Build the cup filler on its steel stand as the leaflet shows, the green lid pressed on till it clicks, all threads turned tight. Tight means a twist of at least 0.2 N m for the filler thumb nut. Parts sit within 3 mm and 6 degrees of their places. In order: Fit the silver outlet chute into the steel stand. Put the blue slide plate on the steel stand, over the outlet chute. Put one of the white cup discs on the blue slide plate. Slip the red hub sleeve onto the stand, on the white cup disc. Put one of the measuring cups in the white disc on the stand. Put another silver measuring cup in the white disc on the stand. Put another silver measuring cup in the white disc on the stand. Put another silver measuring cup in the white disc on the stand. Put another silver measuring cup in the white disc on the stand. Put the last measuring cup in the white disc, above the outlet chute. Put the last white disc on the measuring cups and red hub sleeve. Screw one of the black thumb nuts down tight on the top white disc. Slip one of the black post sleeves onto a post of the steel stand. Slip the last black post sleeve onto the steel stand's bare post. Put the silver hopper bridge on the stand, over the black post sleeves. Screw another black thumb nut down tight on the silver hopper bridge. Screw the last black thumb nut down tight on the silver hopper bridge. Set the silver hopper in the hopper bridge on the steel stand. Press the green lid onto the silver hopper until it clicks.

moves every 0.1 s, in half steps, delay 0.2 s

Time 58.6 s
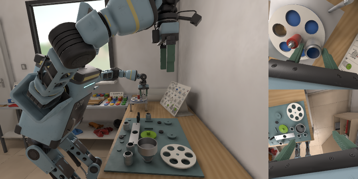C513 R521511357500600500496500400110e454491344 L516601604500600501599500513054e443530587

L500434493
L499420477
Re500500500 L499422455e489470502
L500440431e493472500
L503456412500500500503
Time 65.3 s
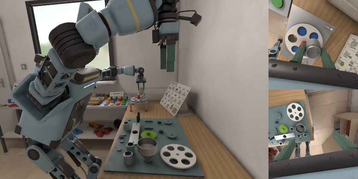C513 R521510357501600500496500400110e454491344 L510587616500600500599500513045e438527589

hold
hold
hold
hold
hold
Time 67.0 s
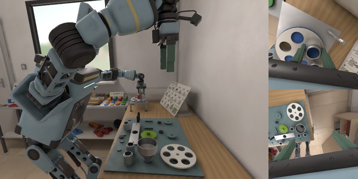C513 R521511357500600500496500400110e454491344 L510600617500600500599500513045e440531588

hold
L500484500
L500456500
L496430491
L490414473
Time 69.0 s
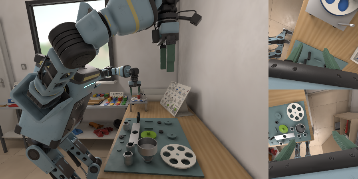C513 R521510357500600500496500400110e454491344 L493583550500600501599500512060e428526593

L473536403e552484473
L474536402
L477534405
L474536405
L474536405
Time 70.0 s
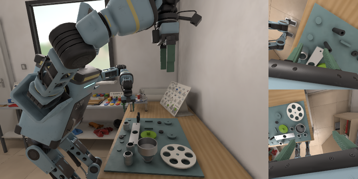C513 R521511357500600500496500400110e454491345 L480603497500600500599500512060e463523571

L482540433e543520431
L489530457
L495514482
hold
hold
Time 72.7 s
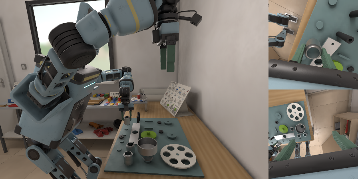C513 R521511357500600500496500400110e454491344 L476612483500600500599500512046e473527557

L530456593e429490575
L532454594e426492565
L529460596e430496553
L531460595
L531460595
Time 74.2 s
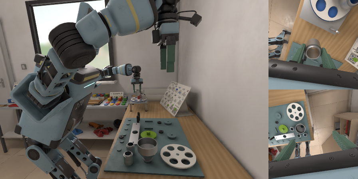C513 R521511357500600500496500400110e454491344 L499578560500600499599500512046e429525592

L530510590
L527544578
L520576556
L514594532502498499500e509514496
L507592514e511512498
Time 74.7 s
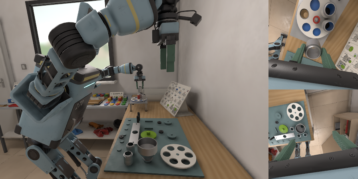C513 R521511357501600500496500400110e454491344 L507576588499600500599501512046e431525592

L505574504
L502542499
L501514497
hold
hold
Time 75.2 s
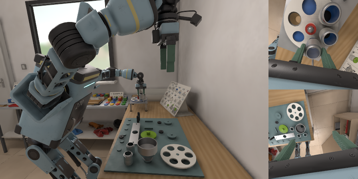C513 R522511357500600500496500400110e454491344 L509596593500600500599500513046e433529591

hold
hold
L500506500
L500512500
L500512500
L500510500
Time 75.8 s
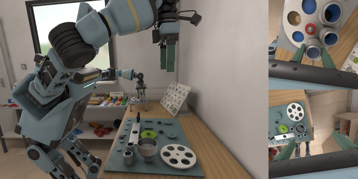C513 R521511357500600500496500400110e454491344 L509598593500600500599500513046e433529591

L498510501
L497510499
hold
hold
hold
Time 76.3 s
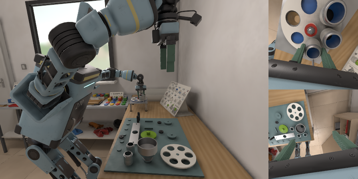C513 R521510357500600500496500400110e454491344 L508600593500600501599500513046e433530591

hold
L502502499500500500510
L502502499500500500508
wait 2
L498484501
L498456501
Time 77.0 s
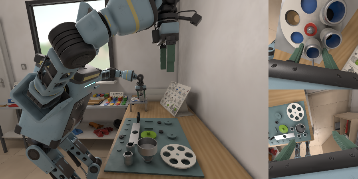C513 R521511357500600500496500400110e454491344 L509601593500600501599500513054e433530591

L499430491
L499416472
L498426446
L498450420e506480494
L499476403e518480491
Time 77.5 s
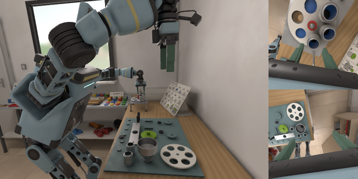C513 R521510357500600500496500400110e454491344 L508590591500600500599500513054e431527592

L500494397
L500508397
L497516397
L497520397500502500503
L500522397e543486474
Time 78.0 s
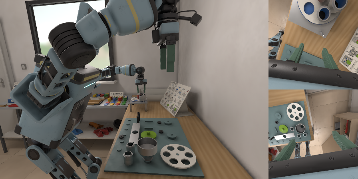C513 R521511357500600500496500400110e454491344 L509581567500600501599500513054e436523589

L498522398e549482468
L498520398
L498520398
L500522397498500501500
L500522397498500501503
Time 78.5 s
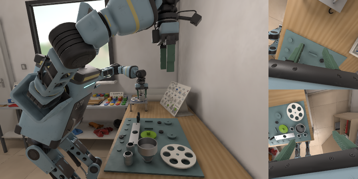C513 R521510357500600500496500400110e454491344 L509586539500600501599500512057e448520582

L500520397e557492444
L498520398e557490437
L498520398
L500520397
L499522400500500500500
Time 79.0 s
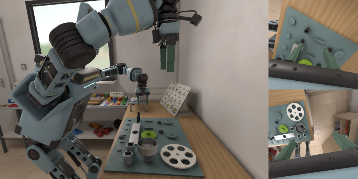C513 R521510357500600500496500400110e454491344 L509592508500600501599500512060e464518568

L498522398
L500520397e543506412
L500520397e538506408
L498520398e532514410
L498522398e526518409
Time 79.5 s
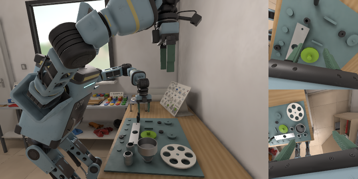C513 R521511357500600500496500400110e454491344 L509598480499600500599500512060e478520546

L500520397e520516406
L499522396
L500520397
L498522398
L501522399
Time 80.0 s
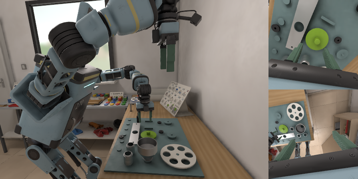C513 R521510357501600500496500400110e454490344 L510604451499600500599501512060e485525520

L500528409
L500532426
L501526454
L501512483
hold
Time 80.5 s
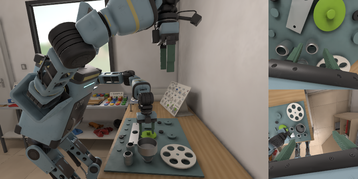C513 R521511357500600500496500400110e454491344 L510611426499600500599501512060e484534495

hold
hold
L502512499500502500500
L502524499
L500536500
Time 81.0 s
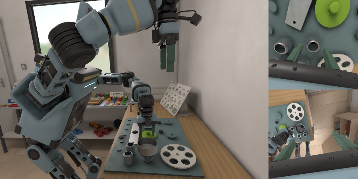C513 R521510357500600500496500400110e454491344 L510613424500600500599500512060e483535493

L500540500
L500532500
L500518500
hold
L500502500
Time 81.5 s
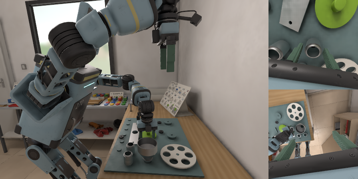C513 R521511357500600500496500400110e454491344 L510621424499600500599501511060e483540491

L500500500499500498475
hold
hold
hold
hold
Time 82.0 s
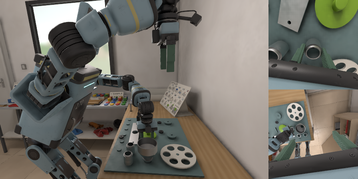C513 R521511357500600500496500400110e454491344 L510622424500600500599500511046e483541491

hold
L500480500
L499458506
L499442532500498500500
L497440562501496502500e516446568
L497442583501494502500
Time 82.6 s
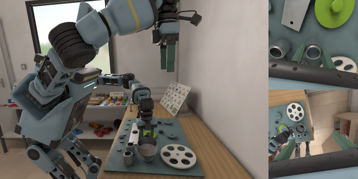C513 R521511357500600500496500400110e454491344 L510616425500600500599500511046e483538493

L494450593501492502500
L494452597500492500500
L495456599500492500500
L495466601501492502500
L495474601501492502500e481474599
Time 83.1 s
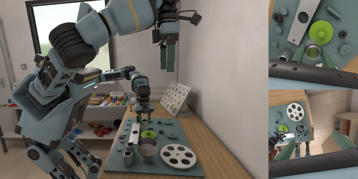C513 R521510357501600500496500400110e454491344 L508602448501600500598499518046e486525516

L494480604501492502500e476478595
L495482606501492502500e471482591
L495482606500492500500
L494480604500492500500
L494484604501492502500
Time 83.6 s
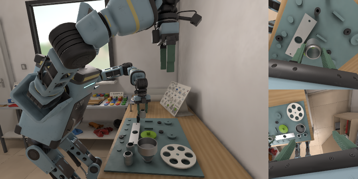C513 R521511357500600500496500400110e454491344 L506596474500600500597500524046e479519542

L496482603501490502500
L496482603500492500500e443496578
L494482604500492500500e438496574
L494482604501492502500e438502567
L495482601503492501500e436508563
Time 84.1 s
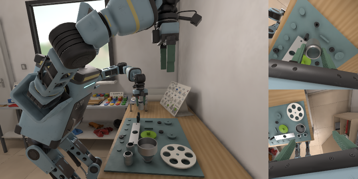C513 R522511357500600500496500400110e454491344 L504591505500600500595500533046e465517566

L496482603502492499500e435510557
L496482603500492500500e432514554
L496482603500492500500e436512544
L496480603503492501500
L494480604501492502500
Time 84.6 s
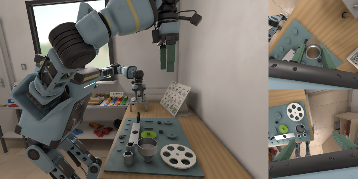C513 R521510357501600500496500400110e454491344 L502586534500600500592500540046e447520583

L496480603500492500500
L496482603502492499500
L496482603502492499500
L496482603500492500500
L496482603500492500500e468506509
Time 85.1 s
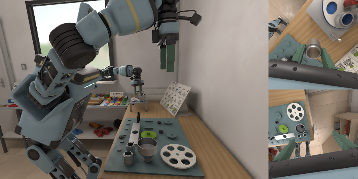C513 R521510357501600500496500400110e454491345 L500581562500600501588500547046e431525592

L496482603502490499500
L496482603502490499500
L494486604501492502500
L496490603501492502500
L497508602502492499500
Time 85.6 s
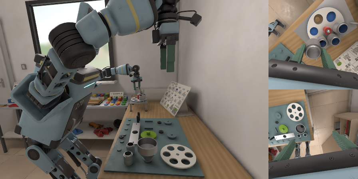C513 R521511357500600500496500400110e454491344 L498576591500600500584500554046e422528595

L498528597502492499500
L497558576
L501580552502496499500
L501582528
L502568511
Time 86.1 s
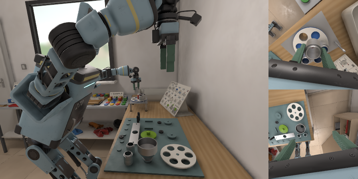C513 R521510357501600500496500400110e454491344 L497582614499600500581500559046e422529595

L503540501
hold
hold
hold
L497506499
L497512499
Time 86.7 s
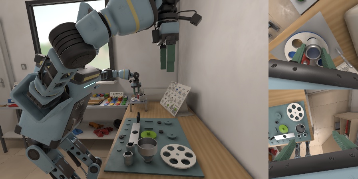C513 R521510357500600500496500400110e454491344 L497597618500600501580499560046e424532594

L497512499
L500510500
L500510500
L500508500
L500504500e503492501
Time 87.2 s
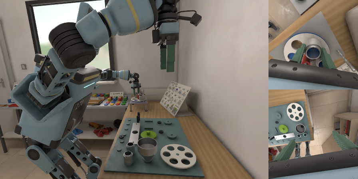C513 R521511357500600500496500400110e454491344 L496599618500600501580499560046e424532594

hold
hold
hold
L500502500500500500510
L500502500500500500508
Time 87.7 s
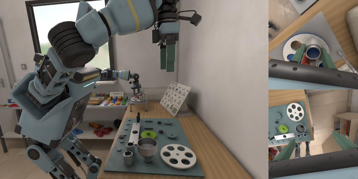C513 R521511357500600500496500400110e454490344 L496600618500600501580499560046e424531594

hold
hold
L500496500
L500482500
L499462498
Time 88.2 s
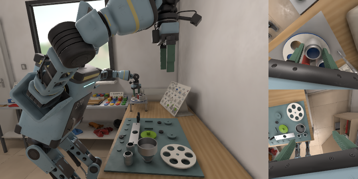C513 R521511357500600500496500400110e454490344 L496601618500600501580499560054e424531594

L498438494
L496422483
L495432456
L490452430
L485474412
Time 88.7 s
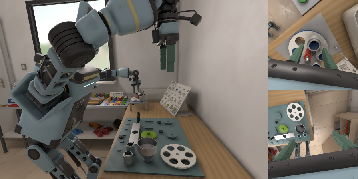C513 R521510357500600500496500400110e454490344 L496588616500600501580499560054e422530595

L485494404
L487514403
L487524403
L485530404
L486534406
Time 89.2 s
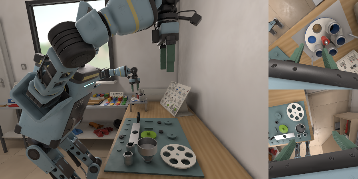C513 R521511357500600500496500400110e454490344 L493582593500600502580499560054e416531596

L488536408
L488536408
L488538408
Re498500501 L488540412e531490492
L489540428e532490494
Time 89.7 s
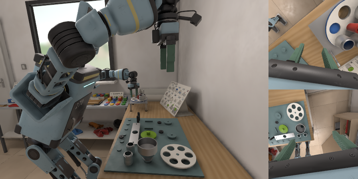C513 R521511357500600500496500400110e454490344 L490591567500600502580499560054e419532595

L492534448e527492494
L494522473497500499500
hold
L500502500
hold
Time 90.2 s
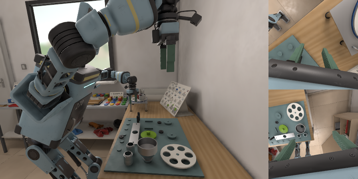C513 R521510357501600500496500400110e454490344 L488600550500600501580499560054e426530594

B501500499
B504499490
B509497475
B514495458
B519493445
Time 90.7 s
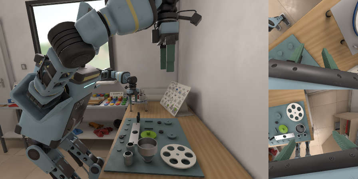C513 R521510357501600500495500400110e453490344 L489601550501600500580499559054e428530593

B522492437
B522492436
B521493441
B517494451
B511496466
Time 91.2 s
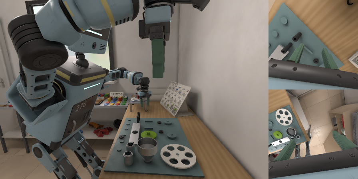C513 R509511325500600500474500403110e440490327 L517601521500600500591500541054e466530576

B505498484
hold
hold
hold
hold
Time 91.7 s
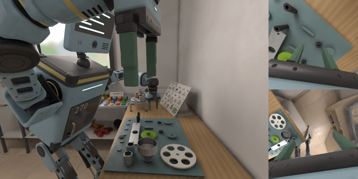C513 R499511310500600500464500407110e431490319 L529601504500600500595500531054e484530564

hold
hold
hold
L487502477
L474506450
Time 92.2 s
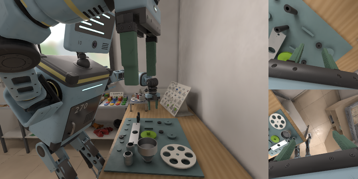C513 R499511310500600500464500407110e431490320 L529601504501600500595499531054e484530565

L465508428
L457508416500500500503
L454508411e558480443
L455508410500502500500e559478433
L455508410e561482425
